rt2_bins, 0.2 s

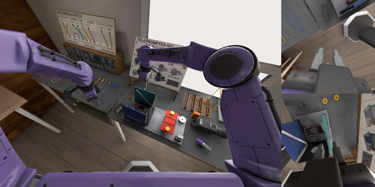R 581 -30 1050, 1 0 -100, 90 -43 1, 26. L 449 249 1048, 0 1 -100, -91 -43 0, 29. Base. Head 0 52. Camera 125 1 1530, 62 0 -78, 0 -100 0

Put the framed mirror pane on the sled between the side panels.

0 128 127 128 128 128 128 185 128 128 128 128 128 128 177 132 128 120 128 128
